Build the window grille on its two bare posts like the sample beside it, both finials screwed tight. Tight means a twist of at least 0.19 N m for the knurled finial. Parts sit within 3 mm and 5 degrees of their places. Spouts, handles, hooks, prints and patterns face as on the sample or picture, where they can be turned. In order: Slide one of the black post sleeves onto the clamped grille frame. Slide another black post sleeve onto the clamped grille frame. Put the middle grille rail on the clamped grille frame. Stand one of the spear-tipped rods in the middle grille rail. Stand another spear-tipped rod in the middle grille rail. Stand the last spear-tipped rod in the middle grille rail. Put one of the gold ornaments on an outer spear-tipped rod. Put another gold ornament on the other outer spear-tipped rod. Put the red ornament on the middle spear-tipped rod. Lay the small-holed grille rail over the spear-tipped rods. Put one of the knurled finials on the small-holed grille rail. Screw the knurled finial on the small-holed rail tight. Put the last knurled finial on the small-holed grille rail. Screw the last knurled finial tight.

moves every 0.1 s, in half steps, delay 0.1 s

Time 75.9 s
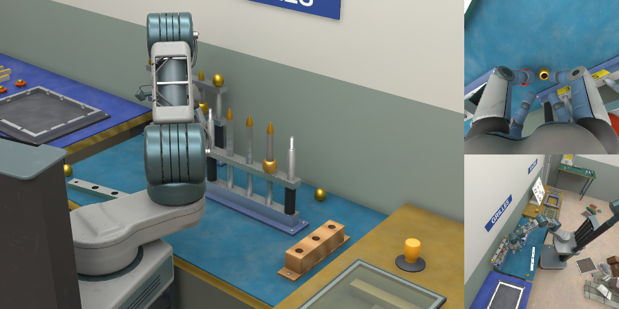C526 R464698677504600505543494590044t500468657i531500657m500531658r469500657e467607607

R506522508512500492500
hold
R503500501
hold
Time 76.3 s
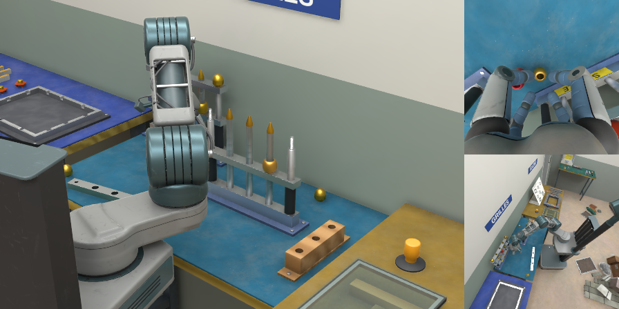C526 R465702679509599511543486589044t500468657i531500657m500531658r469500657e465609606

R500502500
R500520500
R501540497
R502550499
R502546499t500505500i495500500m500495500r504500500
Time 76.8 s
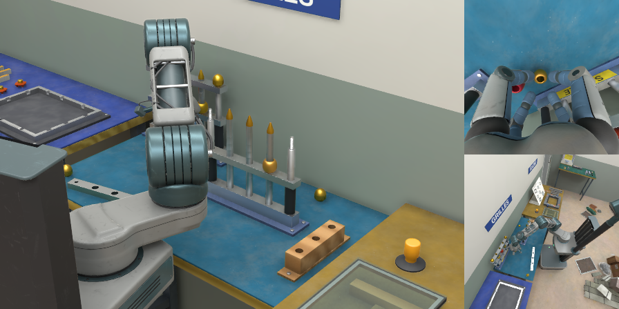C526 R465706679509599511543486589044t500468657i531500657m500531658r469500657e465611608

R500536500
R500526500t500505500i495500500m500495500r504500500
Rt500505500i495500500m500495500r504500500
R500504500t500505500i495500500m500495500r504500500
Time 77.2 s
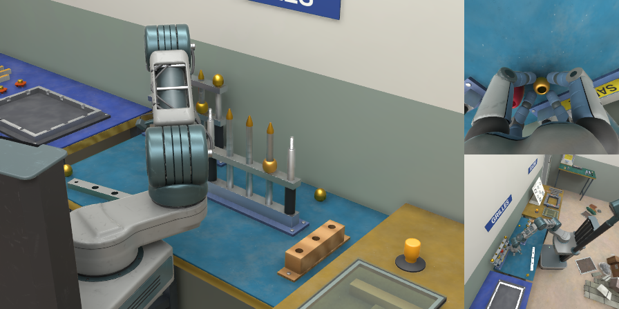C526 R465715679509599511543486589035t500473657i527500657m500527658r473500657e465614610

R500500500t500501500i495500500m500499500r504500500
Rt500503498i495500497m500493497r505500498
Rt500509495i486500492m500484492r514500493
Rt500515493i478500488m500476488r522500489
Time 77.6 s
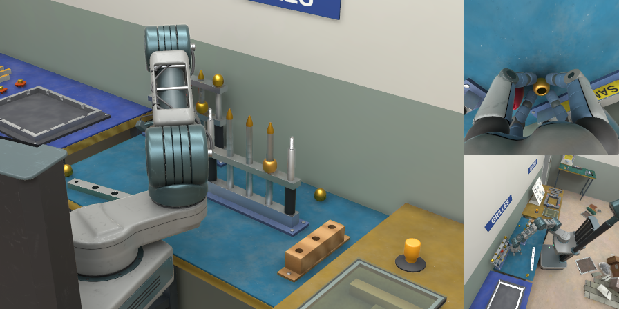C526 R465715679509599511543486589031t500475657i524500658m500525658r475500657e465615610

Rt500515493i477500488m500476487r523500488
hold
R500494500
R503470496500498500500m500477488
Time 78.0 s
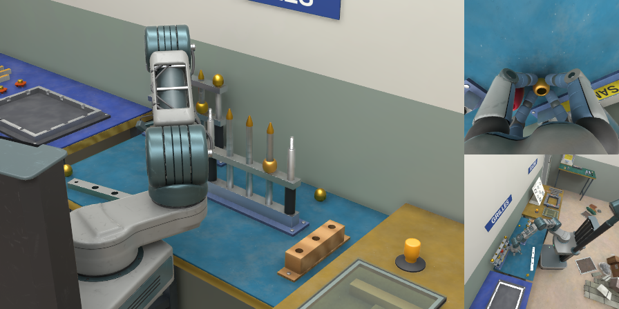C526 R466715679509599511543486589028t500477656i523500657m500524657r476500657e465615610

R505442493
R513420485500494500500
R517410476497490499500
R523406466497488499500
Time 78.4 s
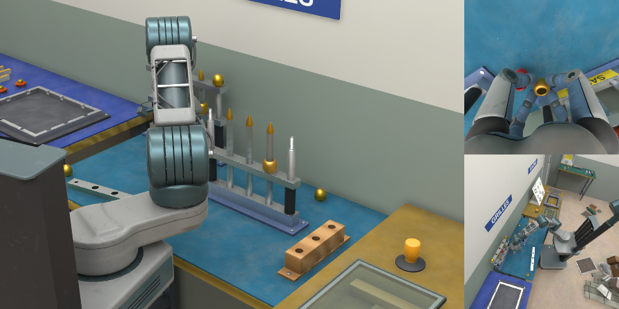C526 R467702677509599511540486591028t500477656i523500657m500524657r476500657e466609606

R527406460499488498500
R530406456499486498500
R530406456497486499500e520464441
R529408459498486501500
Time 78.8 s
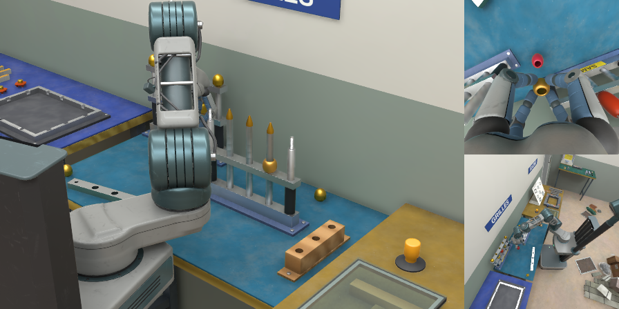C526 R473682668509599512530486594028t500477656i523500657m500524657r476500657e470598594

R530406458498486501500
R531408455497484499500
R535414454497484499500
R539428445497482499500
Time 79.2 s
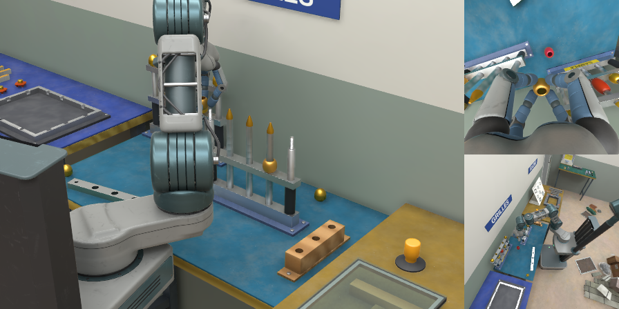C526 R479662659507599512520487597028t500477656i523500657m500524657r476500657e474591581

R547444437497478499500
R551466428499474498500
R554482424499474498500
R547492432499478498500
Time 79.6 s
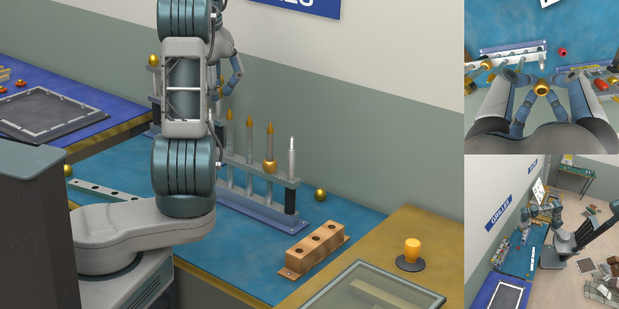C526 R489652645506599513503487599028t500477656i523500657m500524657r476500657e478586567

R538496447497482499500
R521500470497490499500
hold
R500500500500500500500
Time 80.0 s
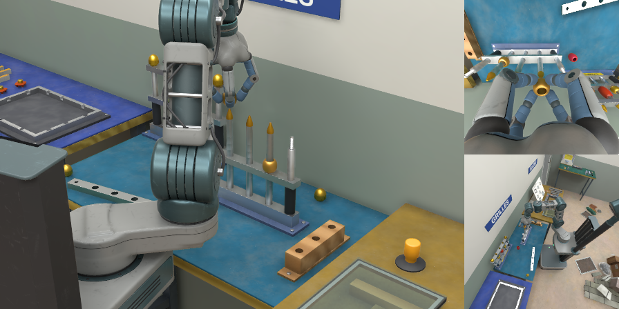C526 R496651635505599513492488599028t500477656i523500657m500524657r476500657e480584556

hold
hold
R500512500
R499526503
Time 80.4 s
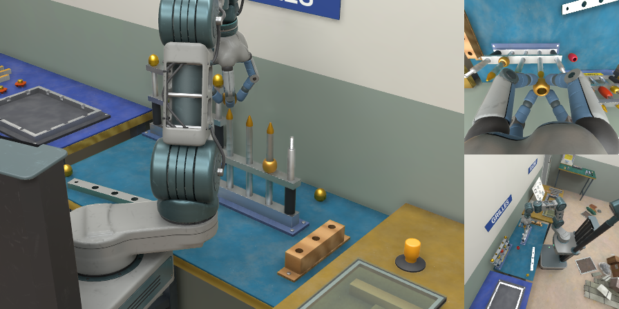C526 R496651636505599513492487599028t500477656i523500657m500524657r476500657e480584556

R499542503
R499552503
R500564500502500495500
R499574498504500491500
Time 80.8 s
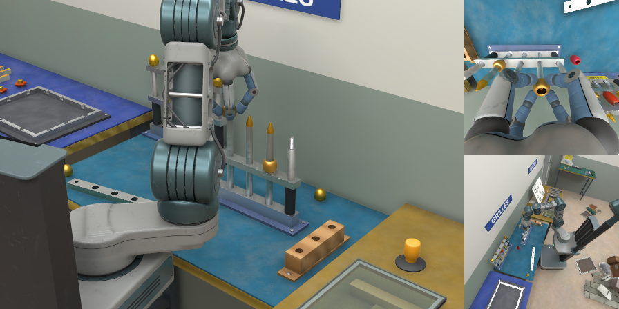C526 R496661636506599513492488599028t500477656i523500657m500524657r476500657e481584558

R498578496506500490500
R499576498506500490500
R499566498506500490500e496512506
R497554499505500493500
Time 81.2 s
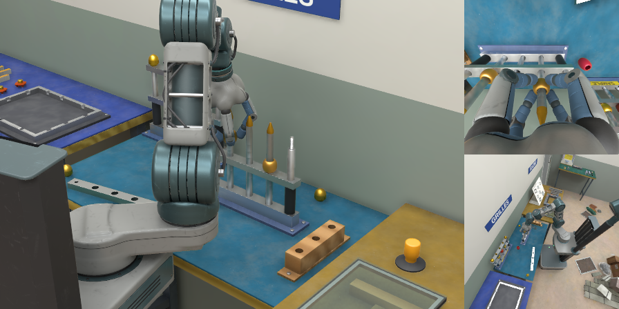C526 R496677636513598517491485598028t500477656i523500656m500524657r476500657e480585559

R499536498
R500524500
R501512502
Ri479500490m499477488r523500488
